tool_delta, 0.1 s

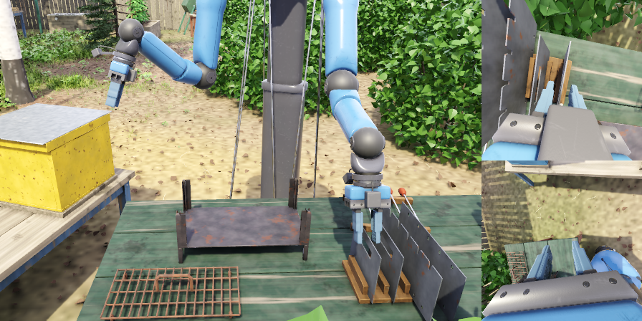R -395 347 1253, -29 92 -27, -9 25 96, 40. L 303 554 829, 2 94 -34, -100 1 -5, 32. Base. Camera 687, 0 40 92, 100 -1 0

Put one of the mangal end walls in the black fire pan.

R500500500 L500500502500500500500 B500500500
